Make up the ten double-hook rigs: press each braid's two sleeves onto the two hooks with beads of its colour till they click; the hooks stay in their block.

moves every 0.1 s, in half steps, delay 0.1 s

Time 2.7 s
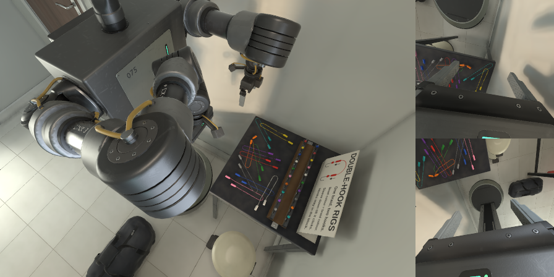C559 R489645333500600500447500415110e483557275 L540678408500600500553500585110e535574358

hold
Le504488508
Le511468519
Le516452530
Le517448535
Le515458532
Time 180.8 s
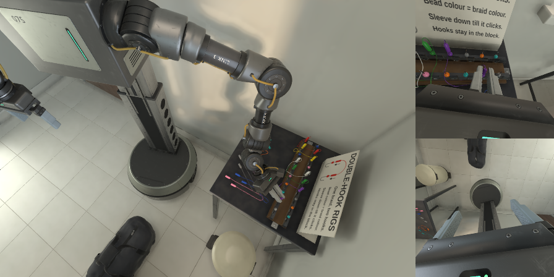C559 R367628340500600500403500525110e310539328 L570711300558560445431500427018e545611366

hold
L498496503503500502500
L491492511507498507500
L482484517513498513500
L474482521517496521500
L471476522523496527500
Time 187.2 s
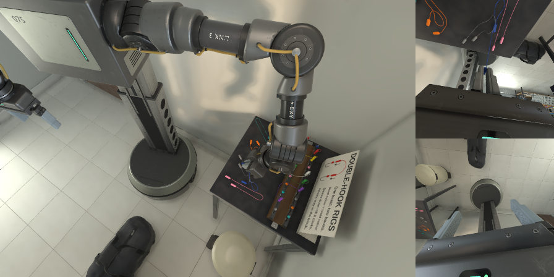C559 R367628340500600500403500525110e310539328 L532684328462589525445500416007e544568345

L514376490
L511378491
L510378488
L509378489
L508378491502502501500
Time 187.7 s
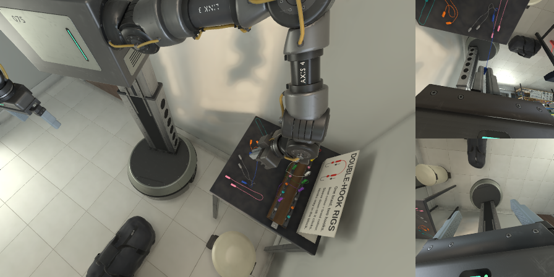C559 R367628340500600500403500525110e310539328 L535655325461589525445500416007e538541346

L506392494
L503408495
L502432497
L503448499
L502472501
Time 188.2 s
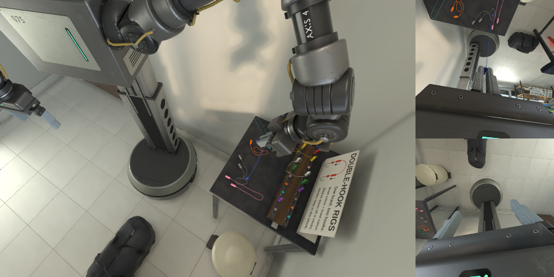C559 R367628340500600500403500525110e310539328 L536630324461589526445500417007e529525350

L500486500
hold
L500500500
hold
hold
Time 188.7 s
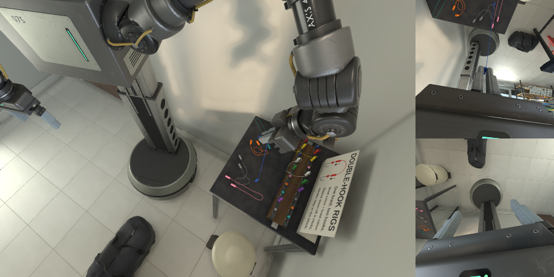C559 R367628340500600500403500525110e310539328 L536626324461588526445500417007e528522350

hold
hold
hold
hold
hold
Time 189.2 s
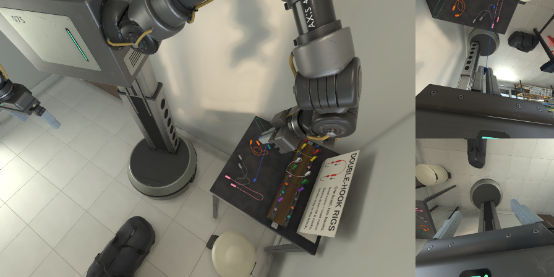C559 R367628340500600500403500525110e310539328 L536627324461588526445500417007e528523350

hold
hold
hold
hold
hold
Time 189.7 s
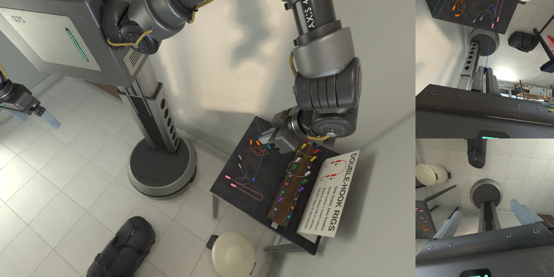C559 R367628340500600500403500525110e310539328 L536627324461588526445500417007e528523350

hold
hold
hold
hold
hold
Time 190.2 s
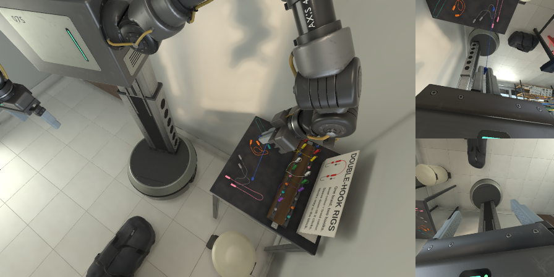C559 R367628340500600500403500525110e310539328 L536627324461588526445500417007e528523350

hold
hold
hold
hold
hold
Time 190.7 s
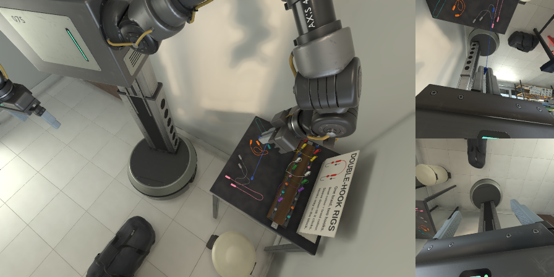C559 R367628340500600500403500525110e310539328 L536627324461588526445500417007e528523350

hold
hold
hold
hold
hold
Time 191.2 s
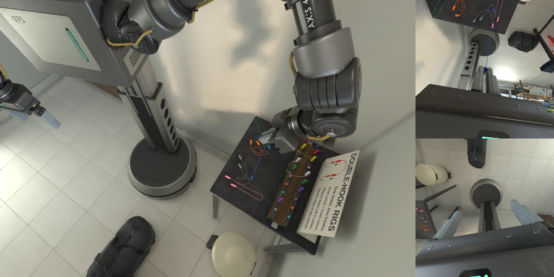C559 R367628340500600500403500525110e310539328 L536627324461588526445500417007e528523350

hold
hold
L505500503
L526508522
L552518544
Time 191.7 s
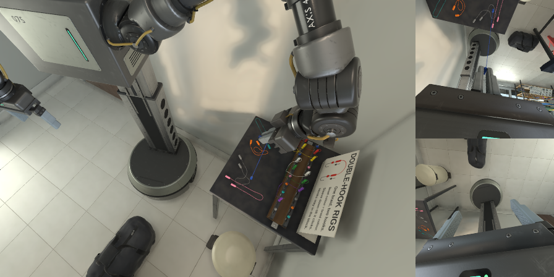C559 R367628340500600500403500525110e310539328 L537627324461588526445500417007e528523350

L567524559
L573524563
L573522563
L572522562
L570522561
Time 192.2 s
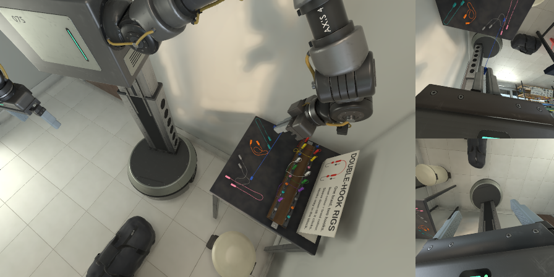C559 R367627340500600500403500525110e310539328 L552632336461588526445500417007e532527352

L570524561
L571524559
L568524557
L546524540497498493500
L518526517492494487500
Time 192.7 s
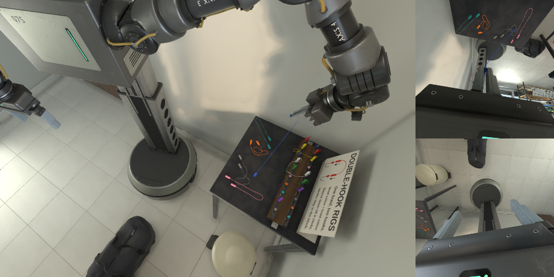C559 R367628340500600500403500525110e310539328 L569637351461588526445500417007e538536353

L501530503487492480500
L497534501485490476500
L502542501484488470500
L509550501483484467500
L515556503483484465500
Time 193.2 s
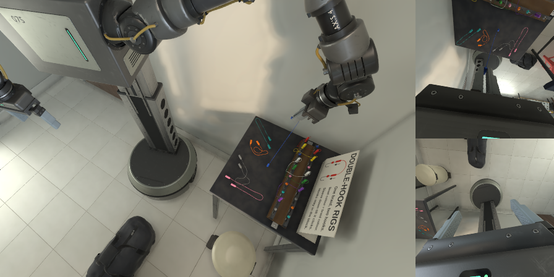C559 R367628340500600500403500525110e310539328 L571645353474595515450500413007e540535365

L519558503483484465500
L524560504483484465500
L528560504485484464500
L533562508485486464500
L541564508487486462500
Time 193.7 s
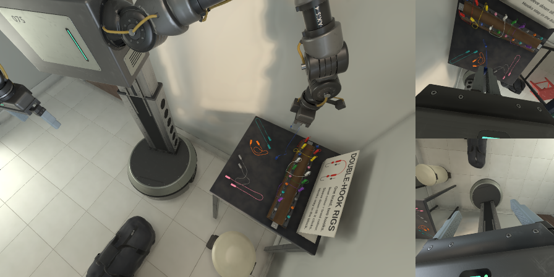C559 R367628340500600500403500525110e310539328 L577660354502600499463500407007e543539376

L548564510487484462500
L551564510489484462500
L556562513489484462500
L559560513490486460500
L561556514492484461500
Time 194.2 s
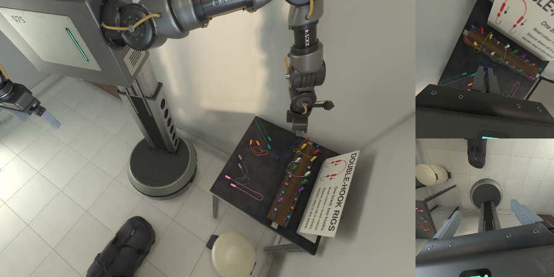C559 R367627340500600500403500525110e310539328 L588675356532594491475500403007e547551377

L562556515493484460500
L565554514495484461500
L567552515496484459500
L565546514498484460500
L563544513498486460500
